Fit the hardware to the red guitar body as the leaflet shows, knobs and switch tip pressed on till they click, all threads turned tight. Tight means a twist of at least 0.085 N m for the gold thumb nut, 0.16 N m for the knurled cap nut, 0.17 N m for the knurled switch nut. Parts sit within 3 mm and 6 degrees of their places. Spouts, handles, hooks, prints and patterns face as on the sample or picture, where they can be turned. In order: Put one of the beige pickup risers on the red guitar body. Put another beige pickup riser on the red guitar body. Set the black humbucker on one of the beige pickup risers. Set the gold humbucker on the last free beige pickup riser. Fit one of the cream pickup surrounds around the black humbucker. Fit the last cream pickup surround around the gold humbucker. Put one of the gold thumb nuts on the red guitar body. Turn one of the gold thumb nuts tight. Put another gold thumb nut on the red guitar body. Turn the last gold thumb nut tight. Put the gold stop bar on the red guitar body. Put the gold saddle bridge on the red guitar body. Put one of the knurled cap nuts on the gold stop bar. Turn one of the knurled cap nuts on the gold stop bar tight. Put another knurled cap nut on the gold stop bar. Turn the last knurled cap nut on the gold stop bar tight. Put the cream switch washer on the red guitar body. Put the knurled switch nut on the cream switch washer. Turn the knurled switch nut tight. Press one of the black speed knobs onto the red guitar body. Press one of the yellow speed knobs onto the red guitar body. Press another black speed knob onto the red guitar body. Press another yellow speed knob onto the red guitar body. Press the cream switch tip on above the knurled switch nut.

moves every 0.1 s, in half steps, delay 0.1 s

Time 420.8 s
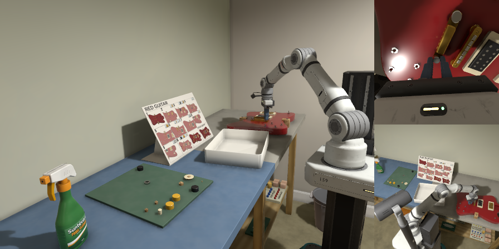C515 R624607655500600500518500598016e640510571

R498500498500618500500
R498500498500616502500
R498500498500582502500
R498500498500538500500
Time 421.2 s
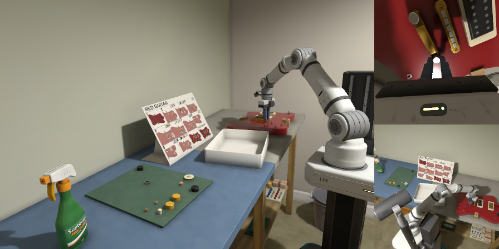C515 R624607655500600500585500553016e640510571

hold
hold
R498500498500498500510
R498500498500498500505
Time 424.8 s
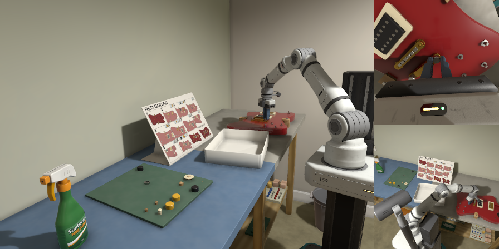C515 R624607655500600500537500407016e640510571

R500500498500578500500
R500500498500574500500
R500500498500538500500
hold
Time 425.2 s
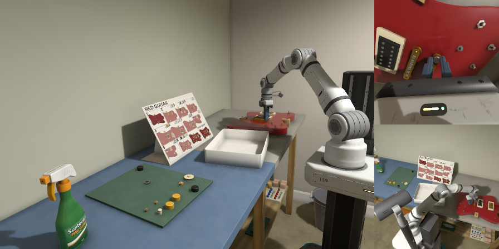C515 R623607655500600500498500400016e640510571

hold
R502500498500500500510
R502500498500500500506
hold
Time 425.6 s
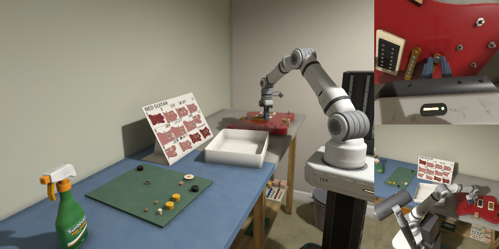C515 R623607655500600500497500400022e640510571

hold
hold
R504500500500502500500
R510500499500504500500
R510504499
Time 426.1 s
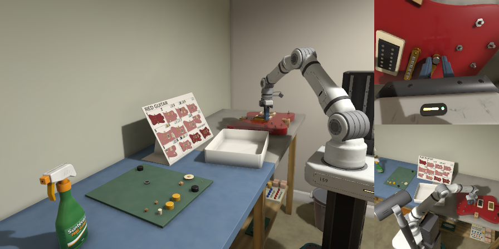C515 R624607655500600500496500400022e640510571

R504508500
hold
R498502500500500500486
R500500500
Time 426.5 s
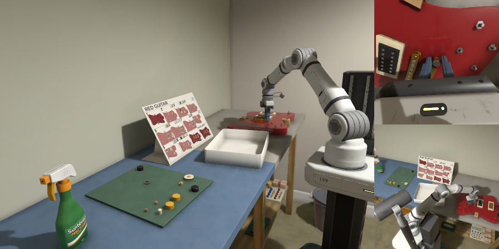C515 R625608655500600500495500400022e640510571

hold
hold
R500500498500502500500
R500500496500532500500
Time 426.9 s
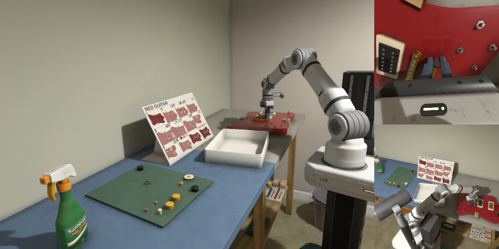C515 R625608655500600500495500400016e640510571

R500500494500570500500
R498500494500594500500
R497500492500600500500
R497500492498602500500
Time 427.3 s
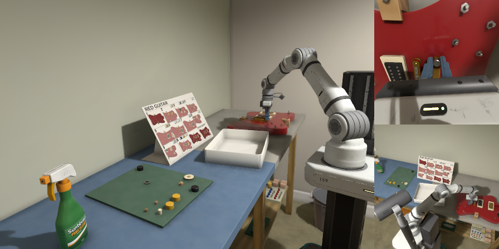C515 R625608654500600501450501413017e640509571

R496500494498600500500
R496500494498572500500
R498500496500534500500
hold
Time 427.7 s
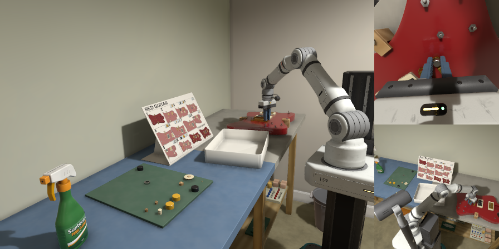C515 R624608654500600500412500452017e640509571

hold
R500500498500500500500
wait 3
R500498498500500500510
R500498498500500500505
hold
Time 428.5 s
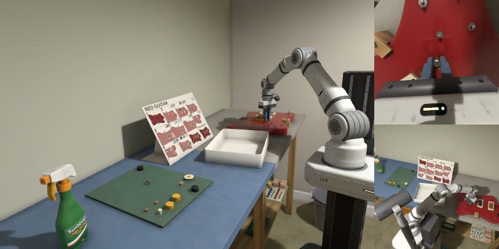C515 R624608654500600501411500454017e640509571

hold
hold
hold
R498484496
R491466489
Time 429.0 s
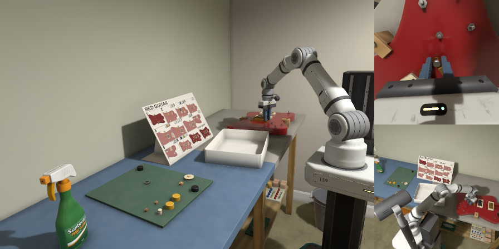C515 R624608653500600501411500454021e640509570

R474454468500498500500
R454452443498496500500
R436458418498494500500
R427464405500492500527
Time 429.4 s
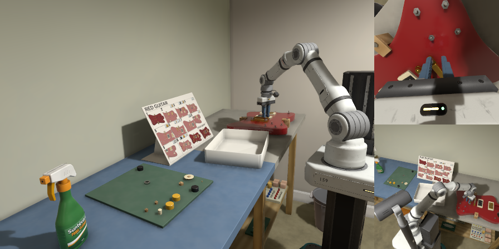C515 R619600647500600500412500452021e638503564

R422472397500492500500
R420476397500492500500
R420480397498492500500
R420482395498492500500
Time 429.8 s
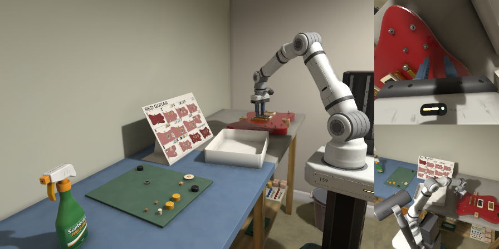C515 R604594628500600501415501448037e633492550

R418484396500492500500
R418486396500492500500
R418486396498492502500
R420488397498492502500
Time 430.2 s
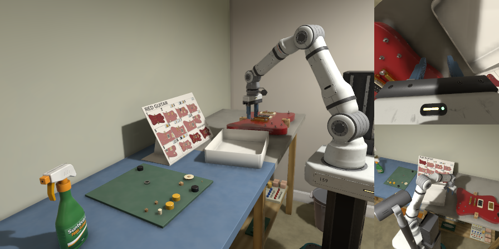C515 R587590606501600501418501443048e629486537

R420490397498492500500
R418492396500492500500
R418494396500492500500
R418496396498492502500
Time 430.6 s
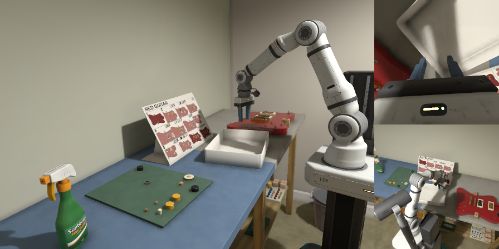C515 R571588585501600501421501439048e626483526

R420502395498492500500
R418508396498492500500
R418510396498492500500
R418514398498492502500
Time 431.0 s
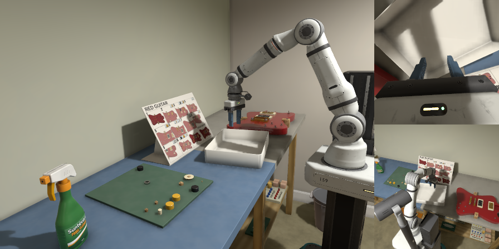C515 R554588564501600501425501434048e620482519

R418516398500492502500
R418520398500492500500
R418522398498492500500
R420524397498492500500
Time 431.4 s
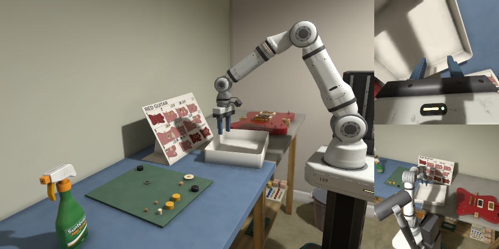C515 R537592543500600501429501430048e611485513

R421524399498492502500
R420526397500492502500
R421530399500492502500
R421530399498492500500
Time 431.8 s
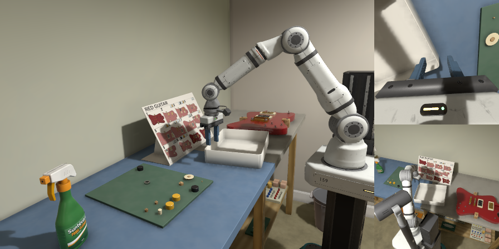C515 R521597522500600501433501426048e600491506

R421532399498492500500
R423534401498492502500
R431538411500492502500
R440536424500494502500
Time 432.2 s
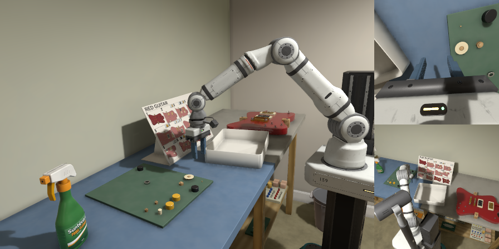C515 R505603502500600500437500422048e587500498

R456534447500496500500
R471530466498496500500
R487518485
hold
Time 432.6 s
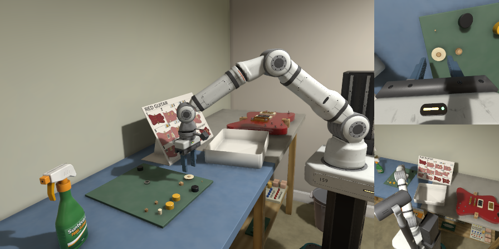C515 R495610490501600500440501420048e578509492

hold
hold
R500516500
R500532500
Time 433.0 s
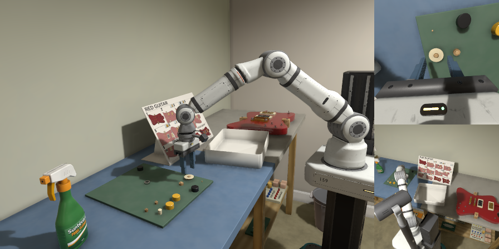C515 R495611489500600500440500420048e578510492

R500538500
R500532500
R502518500
hold
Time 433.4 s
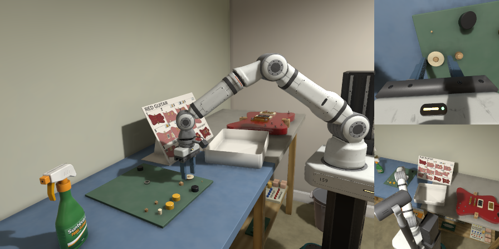C515 R495618489500600500440500420048e575513492

hold
hold
R498500500500500500488
hold
R500500502
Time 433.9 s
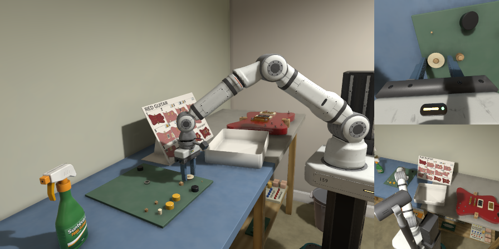C515 R495619489500600500440500420048e575513492

hold
hold
hold
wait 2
R502480500
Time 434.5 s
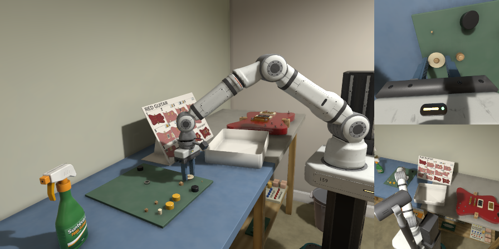C515 R495619489500600500440500420039e575513492

R504460506
R520442527
R540436551
R558436576500498500500
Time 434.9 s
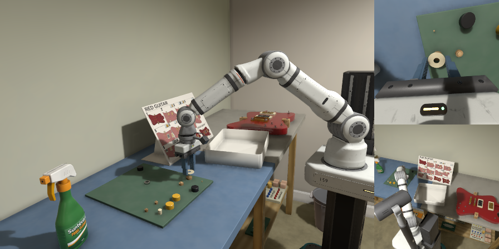C515 R496612491500600500440500420039e578509493

R571440589
R575448599500498500500
R577452601500498500500
R580456603
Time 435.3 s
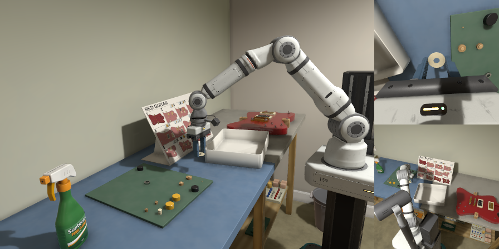C515 R509600508499600500441499419039e591496501

R580458603502498498500
R580462605502498498500
R580464605502496498500
R580466605
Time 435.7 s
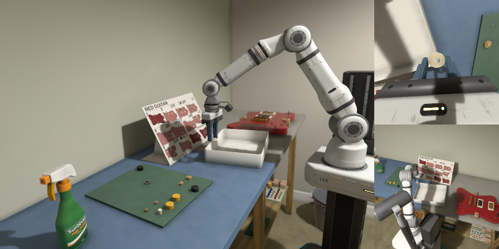C515 R526591529499600500442500418039e605488508

R580468605
R582472606500498500500
R582476606
R582480606
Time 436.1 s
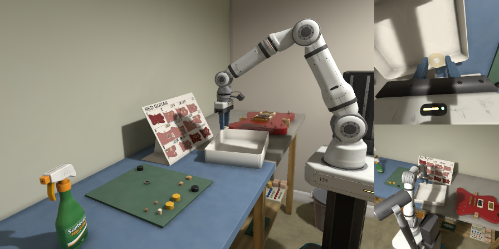C515 R542585550499600500444500417039e617483514

R582486606502498498500
R582492608
R582498608502496498500
R582502608
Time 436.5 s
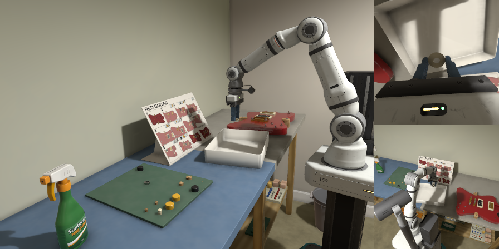C515 R559582572499600500445500417039e625481519

R582506608
R582510608500498500500
R580512609
R580514609
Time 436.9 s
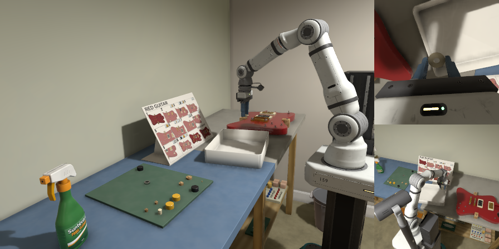C515 R576583593499600500446499416039e629483528

R580514609502498498500
R582514608
R582516608502498500500
R582516608502498500500
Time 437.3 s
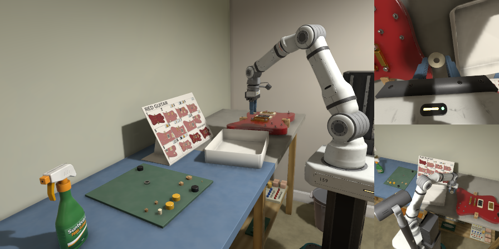C515 R593585615500600500447500415039e632487540

R580516607
R575514601500498498500
R571514593
R558512576502498500500
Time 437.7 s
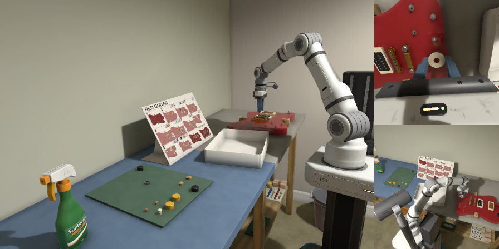C515 R610589636500600499449499414039e636495554

R542508555
R522504526
R507502510
hold
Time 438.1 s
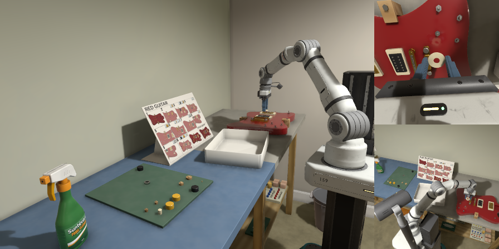C515 R619591648500600500449500414039e639501563

hold
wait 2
B498500500
B493500499
B486500497
